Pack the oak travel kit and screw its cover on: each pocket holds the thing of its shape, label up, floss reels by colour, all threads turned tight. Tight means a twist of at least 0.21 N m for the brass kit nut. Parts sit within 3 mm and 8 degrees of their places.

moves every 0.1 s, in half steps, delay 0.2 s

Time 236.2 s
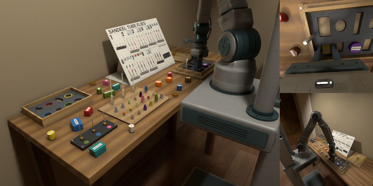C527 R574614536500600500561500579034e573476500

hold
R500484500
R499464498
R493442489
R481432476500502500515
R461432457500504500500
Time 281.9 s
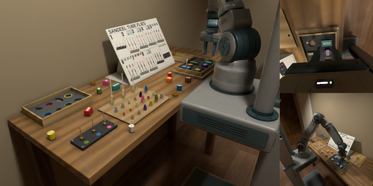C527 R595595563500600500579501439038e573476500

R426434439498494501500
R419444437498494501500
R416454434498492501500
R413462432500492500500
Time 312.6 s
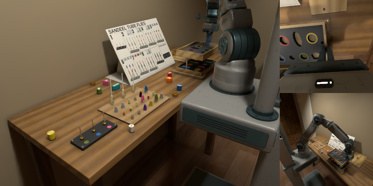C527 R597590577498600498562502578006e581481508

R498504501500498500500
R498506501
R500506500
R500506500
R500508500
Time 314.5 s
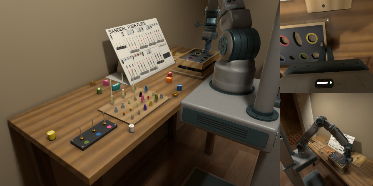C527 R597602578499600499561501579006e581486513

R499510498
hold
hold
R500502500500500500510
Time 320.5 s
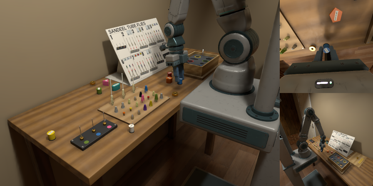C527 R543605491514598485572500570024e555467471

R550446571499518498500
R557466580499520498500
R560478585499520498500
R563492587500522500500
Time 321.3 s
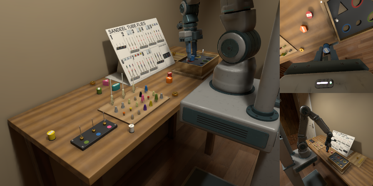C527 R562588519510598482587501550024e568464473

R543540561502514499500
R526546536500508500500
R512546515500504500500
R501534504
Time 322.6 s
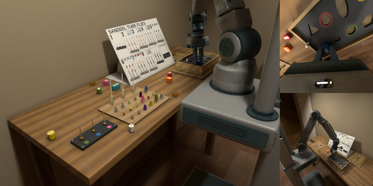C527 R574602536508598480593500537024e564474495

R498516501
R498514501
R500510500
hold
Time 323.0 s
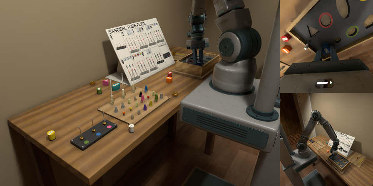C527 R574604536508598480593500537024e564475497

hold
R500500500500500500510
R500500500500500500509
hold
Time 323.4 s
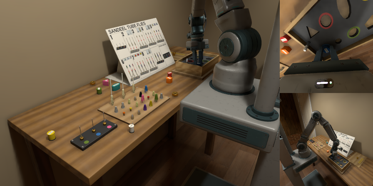C527 R574605536508598480593500537024e563476498

hold
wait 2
R500484500
R498466501
R486446504502498499500
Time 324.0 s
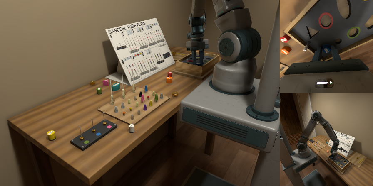C527 R574605536508598480593500537033e563476498

R470440504502494501514
R440448491502490501500
R415466469505488503500
R403480450507488502500
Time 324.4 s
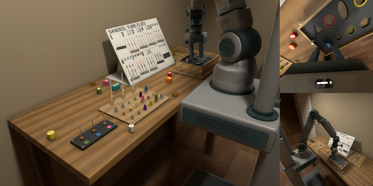C527 R570594537508598482592500540047e564472491

R404488437507492504500
R407494432507496504500
R407496432507500504500
R407500432507502504500
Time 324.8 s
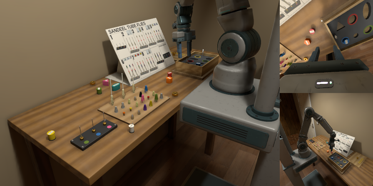C527 R552590526507599487589500546047e562467479

R406502434508506506500
R404504437508510506500
R403506439508512506500
R398510445509514504500
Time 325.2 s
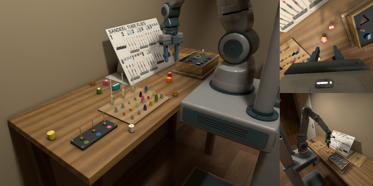C527 R533590513504600493590500544047e560465470

R396512452509518504500
R393514457510522506500
R393514463510526506500
R391516474511528503500
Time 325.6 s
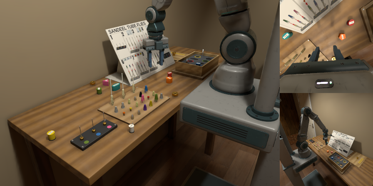C527 R509593500500600500595499531047e551466463

R388518483511528503500
R388518493511528503500
R388518501511526503500
R388516516511522501500
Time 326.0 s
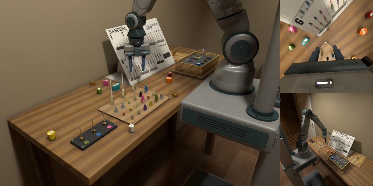C527 R490596496499600507599500514047e540470460

R389512526511514501500e422558480
R393506541511502501500e431558492
R400504550511490501500e442554507
R419512553511480501500e455548525
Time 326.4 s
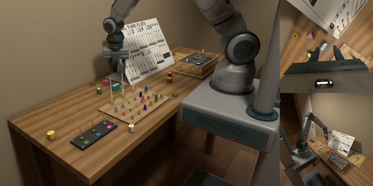C527 R467599499500599515600499501047e524481455

R442524545507476502500e468540527
R469536525505482503500
R490542509
R500538500
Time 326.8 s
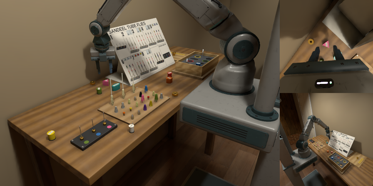C527 R451603509497598520599500515047e512493459

R502524501
R502512501
hold
R499500498
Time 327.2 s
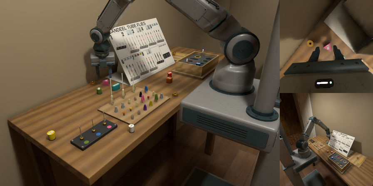C527 R451609509497598521599500515047e510496460

hold
hold
R500510500
R502520499
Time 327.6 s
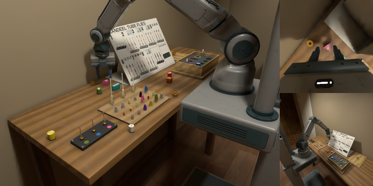C527 R451609509497598521599500515047e510496460

R502526499
R502524499
R500518500
R500512500
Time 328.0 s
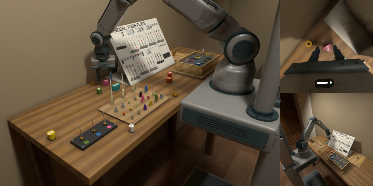C527 R452613509497598521599500515047e509497460

hold
hold
R501500502500500500460
R501500502500500500460
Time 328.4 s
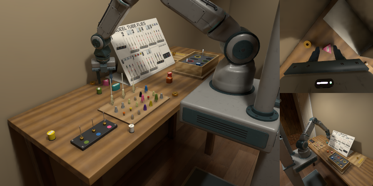C527 R451615509496598521599500515047e508499460

R500500500500500500468
hold
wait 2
R500482500
R500462500
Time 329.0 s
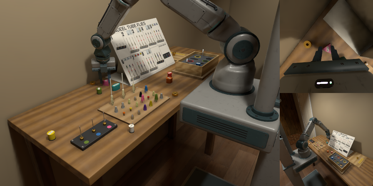C527 R451615509496598521599500515029e508499460

R500434500
R504418499500502500500
R522408488499512498500
R545410475499524498500
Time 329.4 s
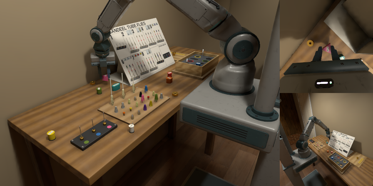C527 R451606509496598521599500515029e510495460

R573426464500532500500
R594446458500536500500
R609464460500536500500
R614470469499534498500
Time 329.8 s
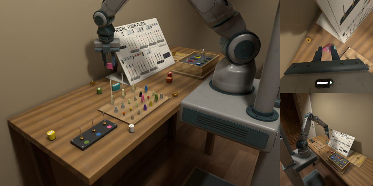C527 R465588502500598521600501495029e524480451

R618476483499532498500
R621478494498530499500
R621482511499528498500
R619484526500526500500
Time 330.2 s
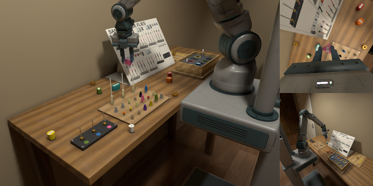C527 R488583498505598520596500473029e540469447

R613490542500522500500
R608492556499518498500
R599494568499514498500
R593496576499512498500
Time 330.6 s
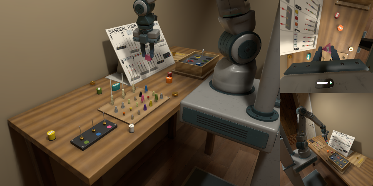C527 R511581506508598519591500458029e553464450

R588496582502512499500
R586498587502510499500
R580500590502508499500
R579502593499508498500
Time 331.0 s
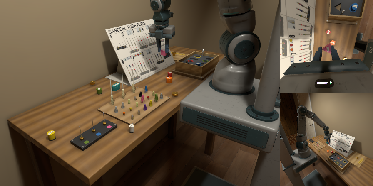C527 R527580520510598518588500452029e556463454

R578506591500510500500
R583510585502510499500
R592518570502514499500
R593530553502516499500
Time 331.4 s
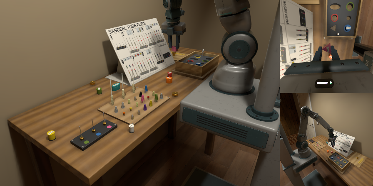C527 R543581538511598517584500446029e555465464

R570556529500514500500
R536574509
R510574497
R501560498
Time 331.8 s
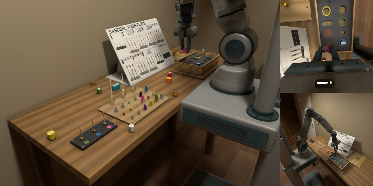C527 R559591548512598516579500438029e552470478

R501540498500502500500
R500524500
R498512501
hold
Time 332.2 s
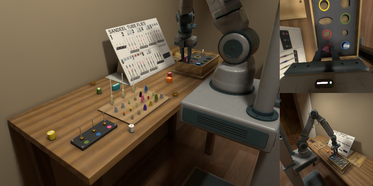C527 R560601548513598516578500438029e548474484

R500500500
hold
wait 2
R502502499502498499500
R502506499
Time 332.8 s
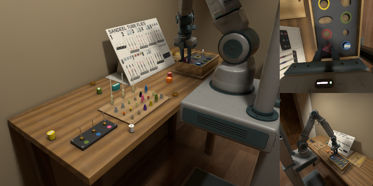C527 R560601548513598516578500438029e548474485

R502508499500500500500
R500514500
R500516500
R500514500
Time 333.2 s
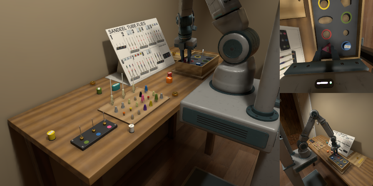C527 R560602548513598517579500438029e548475485

R500508500
R500504500
hold
hold
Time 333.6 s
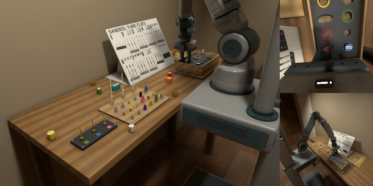C527 R560605548513598516579500438029e548476487

hold
R500500500500500500510
R500500500500500500508
hold
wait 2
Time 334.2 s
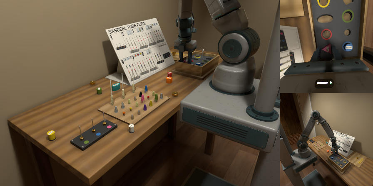C527 R560605548513598516579500438037e548476487

hold
R500484500
R498464501500498500500
R490442501499496502500
R478434496495492504504
R449444479489492507500
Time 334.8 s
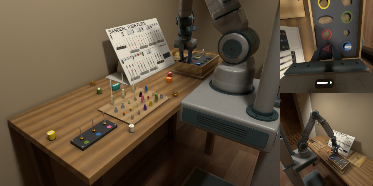C527 R559601548513598516579500439037e549473483

R422468457486492510500
R412506443483490513500
R420540441480486512500
R439560442484488509500
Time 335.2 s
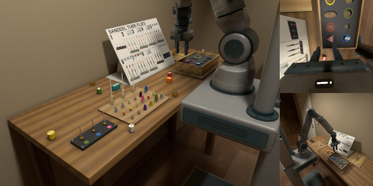C527 R548591542506599510583500444041e552469476

R453562449489494507500
R474558464
R489552482
R496538495
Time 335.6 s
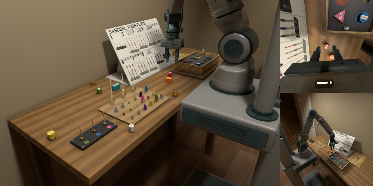C527 R536602531500600500586500449041e547473481

R498524499
hold
hold
hold
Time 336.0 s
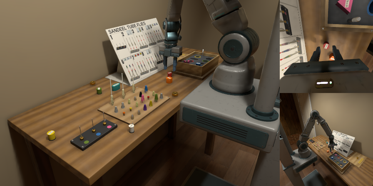C527 R535609529500600500586500449041e545476484

hold
R502510499
R502520499
R502526499
R501524502
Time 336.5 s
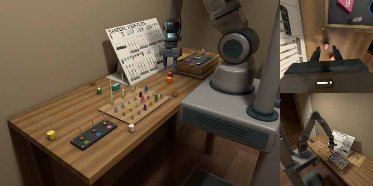C527 R535611529500600500586500449041e544477486

R500518500
R500512500
hold
hold
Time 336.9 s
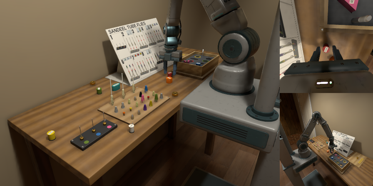C527 R536615530500600500586500449041e543479488

hold
R500500500500500500460
hold
hold
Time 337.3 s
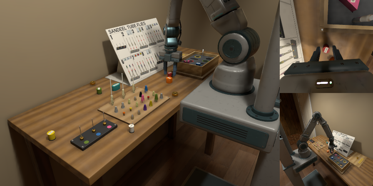C527 R536615529500600500586500449039e543479489

hold
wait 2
R500486500
R500468500
R502444501
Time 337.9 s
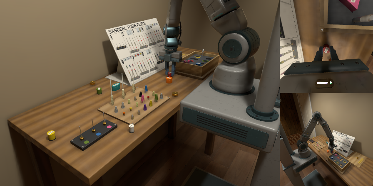C527 R536615529500600500586500449023e543479489

R507428504
R519418516500502500500
R532416527500504500500
R548426541500506500500
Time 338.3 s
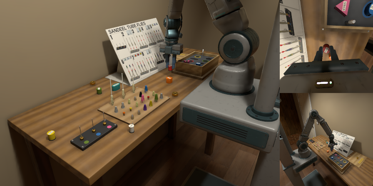C527 R536603530500600500586500449023e547474482

R561442550499508498500
R572466559499508498500
R577484564500508500500
R579502563500510500500
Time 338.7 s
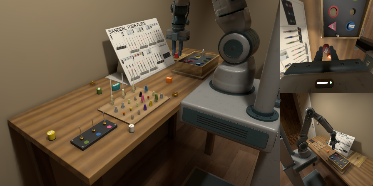C527 R547590539500600500584500445023e555469477

R579516562500510500500
R567532554500508500500
R553542544500506500500
R532546525
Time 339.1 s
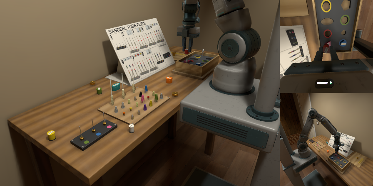C527 R564592553500600500579500439023e558473489

R515544510
R502534501
R500522500
hold
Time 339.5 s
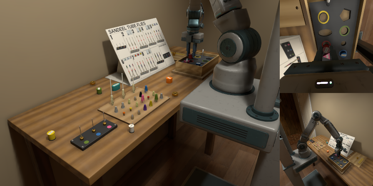C527 R568600556500600500579500438023e558478497

R500502500
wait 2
R500502500
R501504502
R501506502
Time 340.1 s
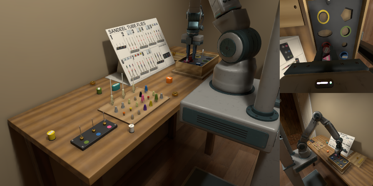C527 R568602556500600500579500438023e558478498

R500508500
R500514500
R500516500
R500514500
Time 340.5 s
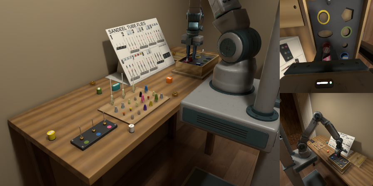C527 R568603556500600500579500438023e558479499

R500508500
hold
hold
R500502500500500500510
